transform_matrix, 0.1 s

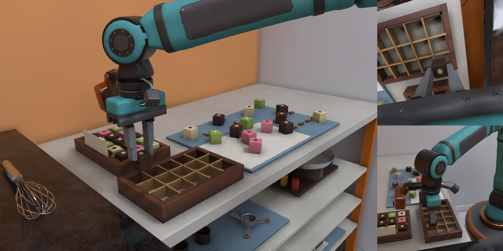R 507 541 97, 0 0 -100, -27 96 0, 29. Camera -91 720 371, 85 -41 -34, -45 -89 -3
matrix: -0.962 -0.272 0.002 0.507 -0.272 0.962 -0.001 0.541 -0.001 -0.002 -1.000 0.097; gripper: 0.029

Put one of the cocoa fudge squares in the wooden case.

matrix: -0.960 -0.281 0.001 0.506 -0.281 0.960 -0.003 0.549 0.000 -0.003 -1.000 0.088; gripper: 0.027
